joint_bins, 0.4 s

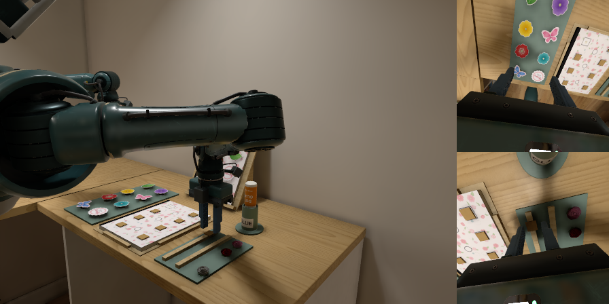R joints 95 42 -113 103 -91 70 -119, 451 -184 33, 1 0 -100, -1 -100 0, 33. L joints 100 51 -91 112 -82 94 -119, 419 205 182, 0 0 -100, -1 -100 0, 72. Torso joints 361. Base. Camera -149 -717 419, 76 61 -23, 63 -78 2

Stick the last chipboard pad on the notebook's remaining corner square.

125 127 127 126 126 126 128 77 128 128 128 128 128 128 128 167 128 128 128 128
